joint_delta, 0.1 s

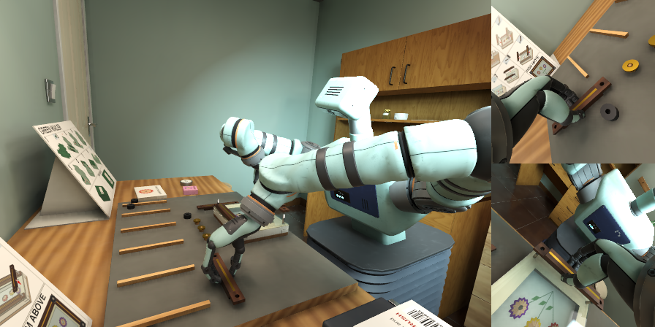R joints 118 48 -73 95 -87 129 33, 436 -62 914, 0 0 -100, -100 -1 0, 15, tips 13 25 104, 18 53 105, 3 53 105. L joints 131 64 -108 105 -125 66 -121, 638 149 851, 0 0 -100, -100 0 0, 15, tips 12 -25 104, 17 -52 105, 4 -53 105. Torso joints 87. Base. Camera 783 514 1131, -43 -88 -19, -90 43 5

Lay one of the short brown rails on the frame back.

R506500501496501507496485t502516495i499490497m500495498 L500500500500500500500485t501485495i500510497m500504499 B500500500
